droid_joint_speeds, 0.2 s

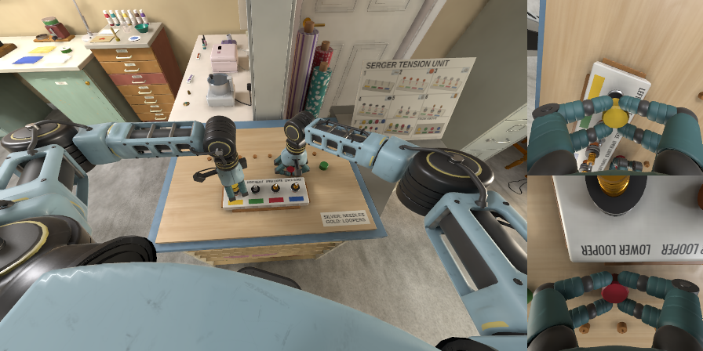R joints 80 3 -101 62 86 -76 -48, 509 22 13, 0 0 -100, -32 95 0, 5, tips 19 -10 107, 19 11 107, -19 10 107, -19 -11 108. L joints 70 59 -83 129 -105 89 109, 359 181 76, 0 0 -100, 78 63 1, 5, tips 19 11 107, 19 -10 107, -19 -10 108, -19 10 107. Torso joints 726. Base. Head 15 57. Camera 120 20 564, 53 14 -84, 26 -96 0

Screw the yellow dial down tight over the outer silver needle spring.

[0.00, 0.00, 0.00, -0.01, 0.00, 0.00, -0.01, 1.00, 0.000, 0.000, 0.000, 0.000, 0.000, 0.000, 0.000, 0.000, 0.000, 0.000, 0.000, 0.000, 0.00, 0.00, 0.00, -0.01, 0.00, 0.00, 0.00, 1.00, 0.000, 0.000, 0.000, 0.000, 0.000, 0.000, 0.000, 0.000, 0.000, 0.000, 0.000, 0.000, 0.000, 0.000, 0.000, 0.00, 0.00, 0.00]
